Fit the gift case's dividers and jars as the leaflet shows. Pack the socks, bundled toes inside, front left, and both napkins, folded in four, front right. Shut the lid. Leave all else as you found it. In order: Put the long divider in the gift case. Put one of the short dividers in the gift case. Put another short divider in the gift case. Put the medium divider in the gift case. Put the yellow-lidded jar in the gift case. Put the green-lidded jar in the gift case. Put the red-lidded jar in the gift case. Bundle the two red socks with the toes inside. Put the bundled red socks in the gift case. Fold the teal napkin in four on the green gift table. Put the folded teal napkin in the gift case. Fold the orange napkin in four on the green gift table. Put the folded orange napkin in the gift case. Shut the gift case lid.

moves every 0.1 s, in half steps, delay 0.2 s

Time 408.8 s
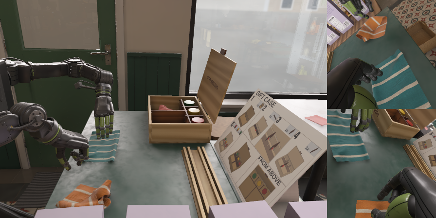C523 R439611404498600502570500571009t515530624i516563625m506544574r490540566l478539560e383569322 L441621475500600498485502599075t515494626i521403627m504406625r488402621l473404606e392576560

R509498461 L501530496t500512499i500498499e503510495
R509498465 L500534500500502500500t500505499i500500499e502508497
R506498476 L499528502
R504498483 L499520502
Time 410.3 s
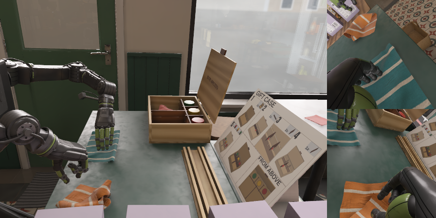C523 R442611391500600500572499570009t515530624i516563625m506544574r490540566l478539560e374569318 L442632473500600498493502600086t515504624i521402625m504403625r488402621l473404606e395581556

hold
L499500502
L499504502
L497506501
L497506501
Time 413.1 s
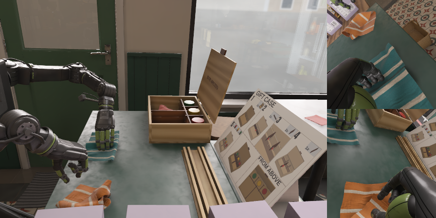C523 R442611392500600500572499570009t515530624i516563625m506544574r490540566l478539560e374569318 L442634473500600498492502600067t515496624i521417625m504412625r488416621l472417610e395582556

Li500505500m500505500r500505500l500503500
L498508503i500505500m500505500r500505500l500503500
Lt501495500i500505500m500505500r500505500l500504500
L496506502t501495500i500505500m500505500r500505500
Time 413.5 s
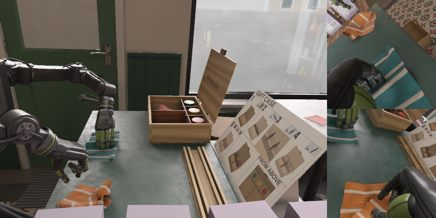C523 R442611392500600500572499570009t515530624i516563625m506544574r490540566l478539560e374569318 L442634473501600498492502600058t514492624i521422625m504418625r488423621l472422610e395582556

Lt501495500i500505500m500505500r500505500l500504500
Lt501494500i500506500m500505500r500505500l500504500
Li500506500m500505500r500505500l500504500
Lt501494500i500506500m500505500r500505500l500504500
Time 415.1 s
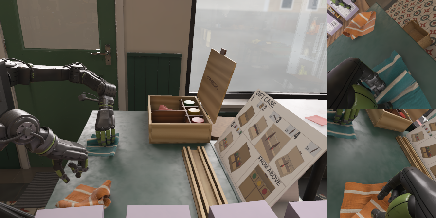C523 R442611392500600500572499570009t515530624i516563625m506544574r490540566l478539560e374569318 L442633473500600499492501600013t514473625i521447626m504443625r488448622l472448609e395582556

Lt501495499m500506500
Lm500506500
Lt501492498m500501499
Lt501485497i500503499m500500499
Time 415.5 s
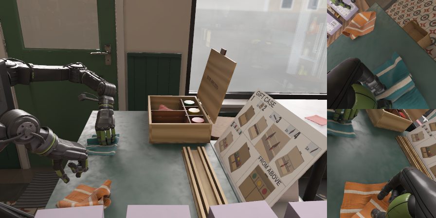C523 R442611392500600500572499570009t515530624i516563625m506544574r490540566l478539560e374569318 L442633474500600499492501600003t514469625i521453624m504449626r488453622l472451609e395582556

Lt502479494i500506498m500502498
Lt502477493i499508497m500504498
Lt502477493i499509496
hold
Lt502477492i498510496m501505498
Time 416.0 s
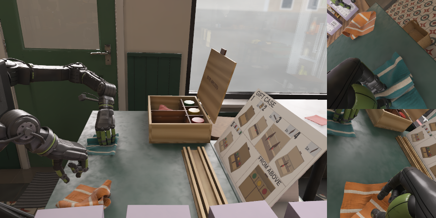C523 R442611392500600500572499570009t515530624i516563625m506544574r490540566l478539560e374569318 L442633473500600499492501600000t515466625i521452625m504450625r488453622l472451609e395582556

hold
hold
hold
hold
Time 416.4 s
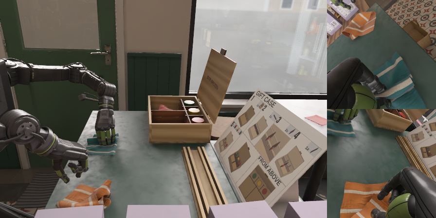C523 R442611392500600500572499570009t515530624i516563625m506544574r490540566l478539560e374569318 L442633473500600499492501600000t514466625i520452625m504450625r488453622l472451609e395582556

L499504502
hold
L499502502
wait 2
L499500502
L499498502
L497494501
L497488501
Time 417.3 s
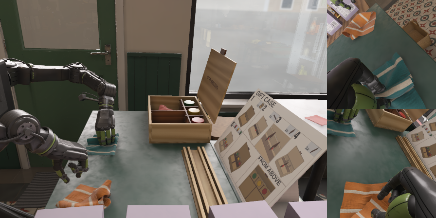C523 R442611392500600500572499570009t515530624i516563625m506544574r490540566l478539560e374569318 L442633473500600498493502600000t514466625i519452625m504450625r488453622l472451609e395582556

L499478502
L497468501503500499500
L497464501506500502500
L498464499506500502500
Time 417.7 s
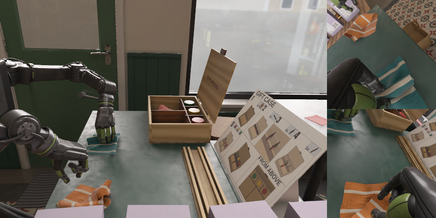C523 R442611392500600500572499570009t515530624i516563625m506544574r490540566l478539560e374569318 L442630473500600499492501600000t514466625i519452625m504450625r488453622l472451609e395581556

L498464499507500500500
L498466499509500501500
L497468501511500502500
L499470502512500500500
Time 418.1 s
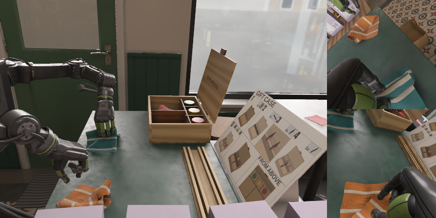C523 R442611392500600500572499570009t515530624i516563625m506544574r490540566l478539560e374569318 L442623473500600504492496600000t514466625i519452625m504450625r488453622l472451609e397577555

L498472503514500500500
Re502500501 L497476508518500502500e512466486
L497476512521500501500
L496478514521500501500
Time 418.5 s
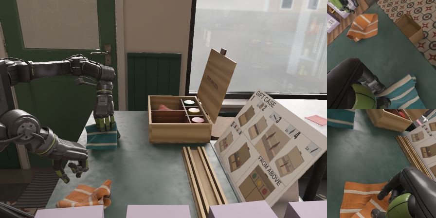C523 R442611392500600500572499570009t515530624i516563625m506544574r490540566l478539560e374569318 L442617474499599515492485599000t514466625i519452625m504450625r488453622l472451609e399571552

L496480517522500503500
L496484517521500501500
L497488512516500501500
L497492508512500500500
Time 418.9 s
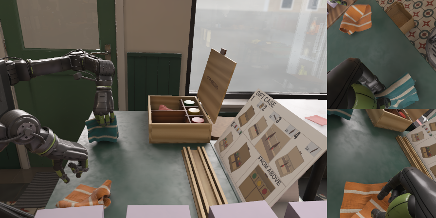C523 R442611392500600500572499570009t515530624i516563625m506544574r490540566l478539560e374569318 L441612478497595531493469595000t514466625i519452625m504450625r488453622l472451609e402564549

hold
L498498503
hold
hold
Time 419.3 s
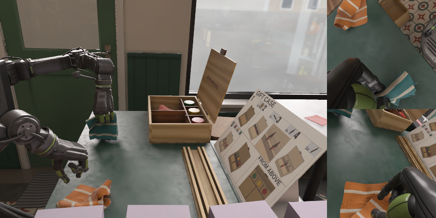C523 R442611392500600500572499570009t515530624i516563625m506544574r490540566l478539560e374569318 L441611479497593537493463593000t514465625i519452625m504450625r488453622l472451609e403562547

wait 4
L499500502503500499500
L498502499507500500500
L499504497512500500500
L499508497516500501500
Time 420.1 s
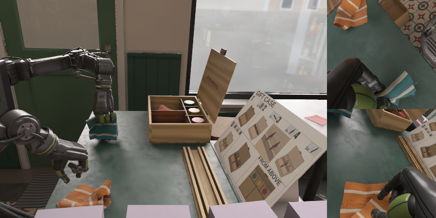C523 R442611392500600500572499570009t515530624i516563625m506544574r490540566l478539560e374569318 L441611480497593537493463592000t514466625i519452625m504450625r488453622l472451609e403562546

L498512496519500500500
L497514493521500501500
L498514492521500501500
L498516492519500500500
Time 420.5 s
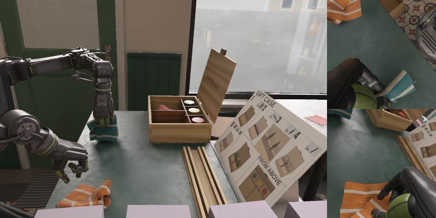C523 R442611392500600500572499570009t515530624i516563625m506544574r490540566l478539560e374569318 L441613479496588548493452587000t514465625i519452625m504450625r488453622l472451609e406560541

L500516486516500501500
L500518481516500501500
L499520476516500501500e518494450
L500518474514500500500
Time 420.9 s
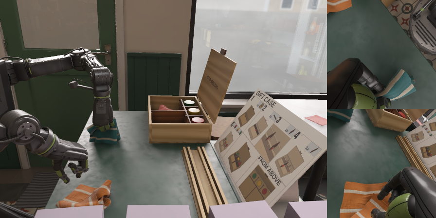C523 R442611392500600500572499570009t515530624i516563625m506544574r490540566l478539560e374569318 L441617477495580560494439579000t514465625i519452625m504450626r488453622l472451609e410560533

L500516474512500500500
L499518476511500502500
L500518478510500499500
L501516477510500499500
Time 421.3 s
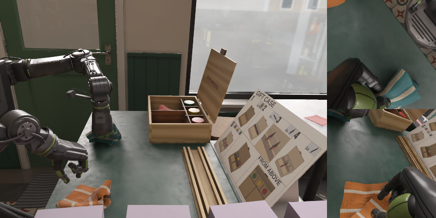C523 R442611392500600500572499570009t515530624i516563625m506544574r490540566l478539560e374569318 L442621471494572569494431572000t514465625i519452625m504450626r488453622l472451609e414559523

L499514476509500501500
L499514476506500502500
L501514477504500501500
L501514477506500499500
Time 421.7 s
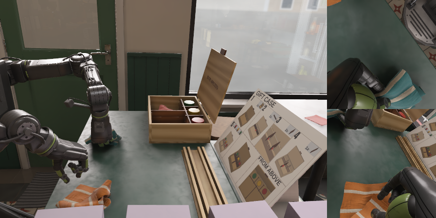C523 R442611392500600500572499570009t515530624i516563625m506544574r490540566l478539560e374569318 L442625466494566574495425566000t514465625i519452625m504450626r488453622l472451609e416561513

L498514477
L498514477503500499500
L500512478503500499500
L500510481503500499500
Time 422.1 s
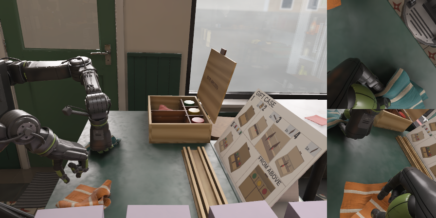C523 R442611392500600500572499570009t515530624i516563625m506544574r490540566l478539560e374569318 L443628460494564577495423563000t514465625i519452625m504450626r488453622l472451609e417564506

L499506487e503518478
L498504492e502520487
Re500496500 Le500514493
hold
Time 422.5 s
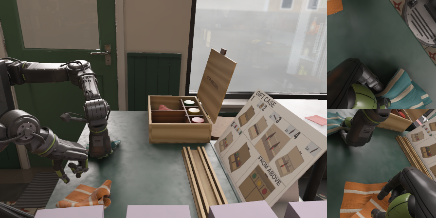C523 R442611392500600500572499570009t515530624i516563625m506544574r490540566l478539560e374569318 L443631456493562578495421562000t514465625i519452625m504450626r488453622l472451609e417567501

L499496502500500500500
hold
hold
L498496503
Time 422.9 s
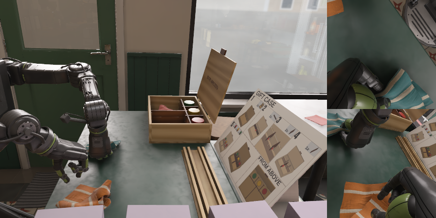C523 R442611392500600500572499570009t515530624i516563625m506544574r490540566l478539560e374569318 L443631455493562578495422562000t514465625i519452625m504450626r488453622l472451609e417569500

L497494505t503485495i502504498m500500499r499495500l499496501e502510501
L498494506t502497498i502492501m500491500r499485501l499489501
L498494506t501507499i501485501m500484500r500484500l500485501
L498492506t500510500i500485500m500486500r501490499l502490500
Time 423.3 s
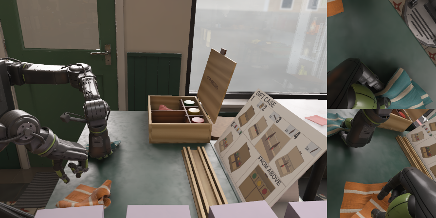C523 R442611392500600500572499570009t515530624i516563625m506544574r490540566l478539560e374569318 L443631456493562578495422562000t514464625i521450625m504448626r487450622l472448609e417569501

L497492505m500492500r501493499l501492499
L497494505l500495499
L498494503l500496500
L499496504
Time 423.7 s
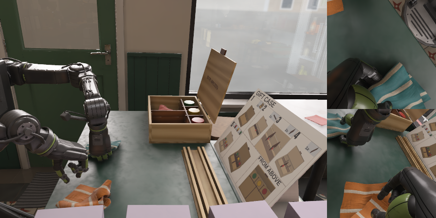C523 R442611392500600500572499570009t515530624i516563625m506544574r490540566l478539560e374569318 L443630457493562578495422562023t515472624i521434626m504434625r488435621l473434609e417569502

L499496504
hold
Lm500501500
hold
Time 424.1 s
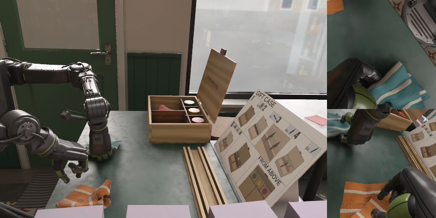C523 R442611392500600500572499570009t515530624i516563625m506544574r490540566l478539560e374569318 L443629457493562578495422562025t515473624i521434626m504433625r488433621l473431609e417569502

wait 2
L497498498
L497498493
L499498487
L500498481e501510477
L501496477e498516470
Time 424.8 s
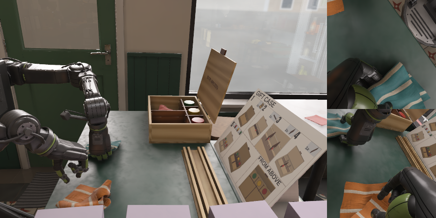C523 R442611392500600500572499570009t515530624i516563625m506544574r490540566l478539560e374569318 L443629456493562578495422562025t515473624i521434626m504434625r488433621l473431609e417569501

L499496476e499514468
L499496476
L499496476
L499496473497502501500
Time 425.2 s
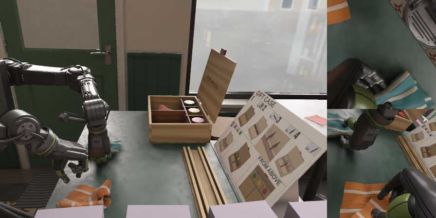C523 R442611392500600500572499570009t515530624i516563625m506544574r490540566l478539560e374568318 L443629451493562578495421562025t515473624i521434626m504434625r488433621l473431609e417571496

L500492474496502499500
L500490478494500498500
L500488481492500497500
L499484483489500498500
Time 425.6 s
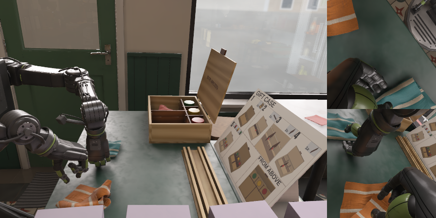C523 R442611392500600500572499570009t515530624i516563625m506544574r490540566l478539560e374568318 L444628445494563577496422563025t515473624i521434626m504434625r488433621l473431609e416571491

L500478486487500498500
L500476488484500499500
Re499500502 L499476490482500498500e502482516
L499480494487500498500
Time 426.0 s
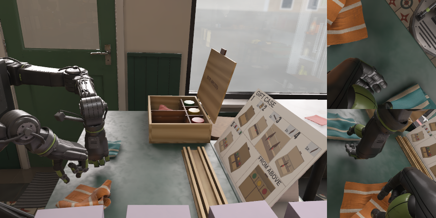C523 R442611392500600500572499570009t515530624i516563625m506544574r490540566l478539560e374568318 L444625441495569572495428569025t515473624i521434626m504434625r488433621l473431609e416570490

L498486499491500499500
L498492499
hold
hold
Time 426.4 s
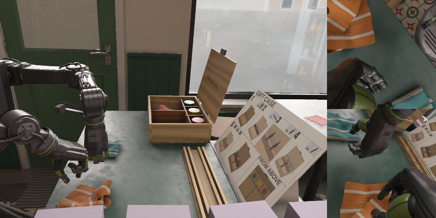C523 R442611392500600500572500570009t515530624i516563625m506544574r490540566l478539560e374568318 L445622439495576565494434575025t515473624i521434626m504434625r488433621l473431609e417568494

hold
L497496505496498499500t500509500i500490500m500490500r500490500l500490500
L496494509494492498500
L495490518489486498500
L495488523483482496500
